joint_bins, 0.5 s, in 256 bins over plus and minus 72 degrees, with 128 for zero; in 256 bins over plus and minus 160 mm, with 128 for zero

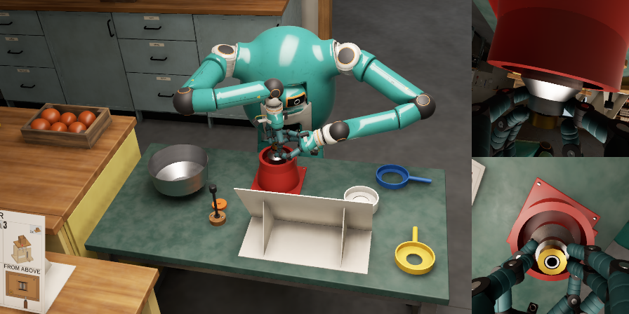R joints 106 44 -70 127 93 -92 -98, 330 -28 918, 1 0 -100, -91 -41 -1, 38, tips 0 -28 145, 12 27 146, -12 27 146. L joints 65 67 -67 132 -81 15 63, 333 -22 895, 0 -94 -34, 98 6 -17, 62, tips 0 24 145, 12 -30 147, -12 -79 144. Torso joints 424. Base. Camera 1942 120 2101, -78 -15 -60, -11 99 -9

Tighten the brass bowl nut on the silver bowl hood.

127 127 129 128 128 127 36 79 128 128 128 128 128 128 128 128 128 128 128 128 128 128 128 128 94 128 128 128 128 128 128 128 128 128 128 128 128 128
